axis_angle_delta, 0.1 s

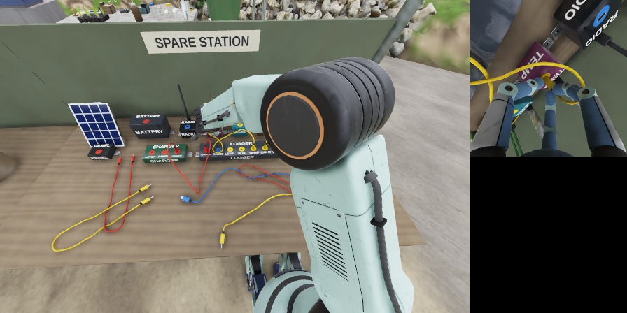R 599 278 88, 71 4 -71, 69 18 70, 15, tips 0 -18 147, 6 13 143, -10 10 145. Base. Head -3 54. Camera 53 205 582, 58 -3 -81, -5 -100 0

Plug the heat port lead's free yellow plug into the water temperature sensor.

position: 0.4 -0.1 -1.4; rotation: -0.28 0.94 -0.20 1.6; gripper: 0.0; index: -0.7 -1.3 -0.4; middle: 1.2 -1.0 -0.7
base: 0.0 0.0 0.0
head: -0.1 -0.1
